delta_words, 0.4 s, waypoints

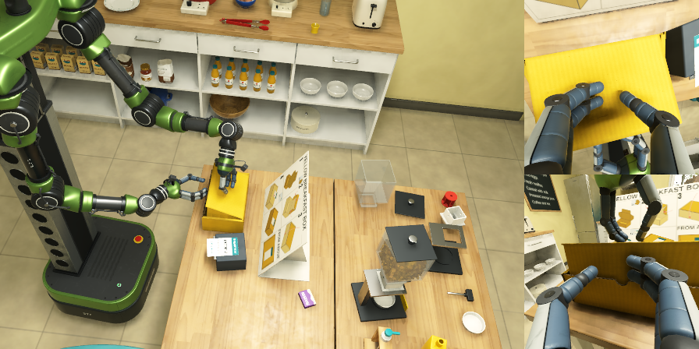R -149 1482 1208, 98 4 20, 20 0 -98, 41, tips 0 -29 145, 12 29 147, -12 30 147. L -46 1454 1184, 8 99 -15, -34 -12 -93, 22, tips 0 20 145, 12 -19 146, -12 -19 147. Base. Camera 2395, 5 76 65, 100 -6 0

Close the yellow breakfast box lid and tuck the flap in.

R left 39 up 7 near 46 tipnear 16 cw 2 tipright 5 close 1t500500500i500499500m500499500 L left 11 down 19 away 1 tipaway 0 close 1t500500500i500500500m500500500 B500500500
